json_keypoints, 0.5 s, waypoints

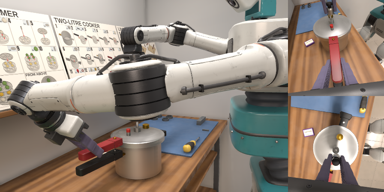R 447 -19 213, -1 -1 -100, -98 22 1, 25. L 520 160 141, -25 -66 -71, -93 36 0, 30. Base. Camera 194 789 412, 26 -95 -16, -97 -26 -3
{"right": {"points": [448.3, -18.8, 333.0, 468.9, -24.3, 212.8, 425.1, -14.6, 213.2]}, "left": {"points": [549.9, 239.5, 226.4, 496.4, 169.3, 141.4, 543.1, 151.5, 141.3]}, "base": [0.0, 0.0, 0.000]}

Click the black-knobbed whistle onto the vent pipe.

{"right": {"points": [451.3, -13.9, 330.0, 461.0, -16.1, 210.0, 441.4, -11.8, 210.0]}, "left": {"points": [549.3, 240.0, 227.3, 510.1, 164.2, 142.3, 528.8, 157.2, 142.3]}}
